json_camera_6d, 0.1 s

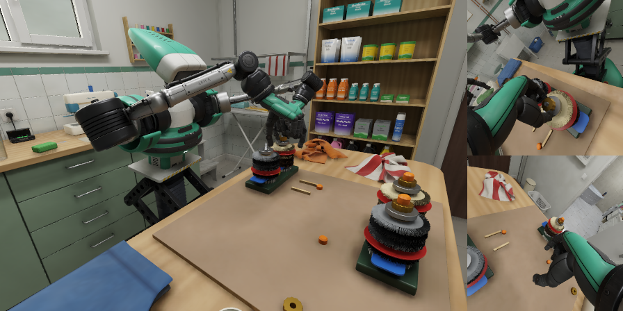R 139 -35 610, 5 90 42, 97 5 -23, 41, tips 15 8 125, 15 85 126, 7 43 74, -10 41 66, -21 39 60. L 188 -75 875, 3 94 34, 93 -15 34, 16, tips 13 -26 124, 15 -69 126, 6 -45 63, -10 -42 56, -22 -42 51. Base. Camera 413, -3 -94 -35
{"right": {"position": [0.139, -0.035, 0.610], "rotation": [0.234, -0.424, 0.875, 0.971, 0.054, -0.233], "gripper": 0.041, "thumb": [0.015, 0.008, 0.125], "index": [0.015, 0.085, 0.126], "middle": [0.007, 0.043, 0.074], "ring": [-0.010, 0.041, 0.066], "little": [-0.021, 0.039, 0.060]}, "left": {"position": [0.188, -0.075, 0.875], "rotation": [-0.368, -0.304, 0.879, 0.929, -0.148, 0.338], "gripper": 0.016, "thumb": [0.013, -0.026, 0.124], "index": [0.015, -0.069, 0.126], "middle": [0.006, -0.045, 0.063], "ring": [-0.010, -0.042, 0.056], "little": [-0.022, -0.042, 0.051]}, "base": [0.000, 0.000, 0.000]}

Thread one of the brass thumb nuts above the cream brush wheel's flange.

{"right": {"position": [0.138, -0.036, 0.611], "rotation": [0.233, -0.424, 0.875, 0.971, 0.053, -0.234], "gripper": 0.041, "thumb": [0.015, 0.008, 0.125], "index": [0.015, 0.084, 0.126], "middle": [0.007, 0.043, 0.074], "ring": [-0.010, 0.041, 0.066], "little": [-0.021, 0.039, 0.060]}, "left": {"position": [0.187, -0.078, 0.876], "rotation": [0.084, -0.344, 0.935, 0.996, 0.000, -0.090], "gripper": 0.001, "thumb": [0.016, -0.039, 0.121], "index": [0.017, -0.054, 0.122], "middle": [0.006, -0.045, 0.063], "ring": [-0.010, -0.042, 0.056], "little": [-0.022, -0.042, 0.051]}, "base": [0.000, 0.000, 0.001]}
